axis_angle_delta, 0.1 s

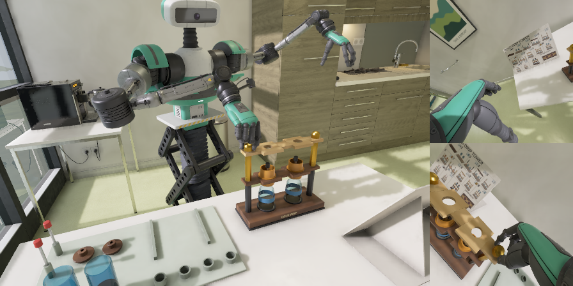R 474 -113 1018, 0 0 -100, 100 -9 0, 5, tips 4 32 125, 27 61 126, 6 44 70, -10 40 62, -22 40 56. L 410 489 1205, 0 0 -100, -100 1 0, 96, tips 15 12 123, 21 -106 124, 4 -106 125, -13 -107 122, -28 -104 102. Base. Camera 952 -597 1309, -74 55 -38, 62 79 -5

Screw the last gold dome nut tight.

right position: 0.0 0.0 0.0; rotation: -0.63 0.76 -0.15 0.1; gripper: 0.0; thumb: 1.5 1.5 -0.6; index: -0.7 -1.5 -0.7; middle: 0.0 0.0 0.0; ring: 0.0 0.0 0.0; little: 0.0 0.0 0.0
left position: 0.0 0.0 0.0
base: 0.0 0.0 0.0
